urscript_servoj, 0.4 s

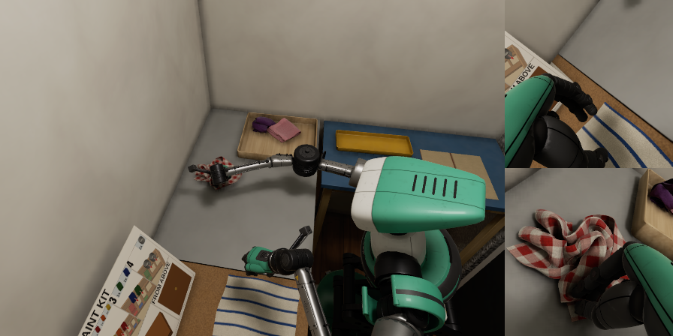R joints 108 17 -91 45 52 -98 116, 739 -263 816, 16 -2 -99, 3 -100 2, 0, tips 15 37 125, 26 50 126, 6 53 125, -10 40 64, -21 39 58. L joints 136 67 -93 130 87 -74 47, 477 146 950, 0 -1 -100, -94 34 -1, 40, tips 14 -19 125, 23 -74 125, 6 -74 125, -10 -40 66, -21 -39 60. Torso joints 112. Base. Camera 415 575 1861, 14 -67 -73, -98 -20 0
servoj([1.8796, 0.3021, -1.5821, 0.7794, 0.9060, -1.7145, 2.0276]) # right
rq_move(255) # right
set_thumb([0.015, 0.037, 0.125]) # right
set_index([0.026, 0.050, 0.126]) # right
set_middle([0.006, 0.053, 0.125]) # right
set_ring([-0.010, 0.040, 0.064]) # right
set_little([-0.021, 0.039, 0.058]) # right
servoj([2.3690, 1.1612, -1.6168, 2.2732, 1.5111, -1.2847, 0.8231]) # left
rq_move(149) # left
set_thumb([0.014, -0.019, 0.125]) # left
set_index([0.023, -0.074, 0.125]) # left
set_middle([0.006, -0.074, 0.125]) # left
set_ring([-0.010, -0.040, 0.066]) # left
set_little([-0.021, -0.039, 0.060]) # left
set_torso([0.112])
set_base([0.000, 0.000, 0.0000])

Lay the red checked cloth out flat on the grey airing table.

servoj([1.8861, 0.3219, -1.5778, 0.8148, 0.9074, -1.7345, 2.0326]) # right
set_thumb([0.019, 0.076, 0.106]) # right
set_index([0.018, 0.032, 0.117]) # right
set_middle([0.005, 0.038, 0.116]) # right
set_ring([-0.010, 0.040, 0.059]) # right
set_little([-0.020, 0.039, 0.054]) # right
servoj([2.3700, 1.1593, -1.6161, 2.2720, 1.5120, -1.2858, 0.8235]) # left
rq_move(148) # left
set_thumb([0.015, -0.019, 0.125]) # left
set_base([0.000, 0.000, -0.0001])
